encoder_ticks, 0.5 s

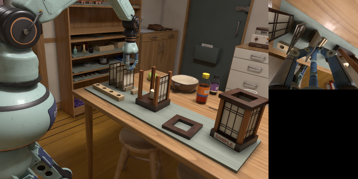R joints -39 48 77 -7 49 103, 453 382 150, 1 -1 -100, 50 -86 1, 2, tips 0 -10 147, 7 5 146, -6 5 147. Torso joints 285. Base. Camera 156 -765 510, 26 89 -38, 96 -26 6
1603,2598,2927,1970,2604,3222,2,0,-10,147,7,5,146,-6,5,147,285,0,0,2048

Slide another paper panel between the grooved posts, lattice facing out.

1602,2586,2928,1971,2615,3222,0,0,4,141,-5,-4,138,6,-4,138,285,0,0,2048
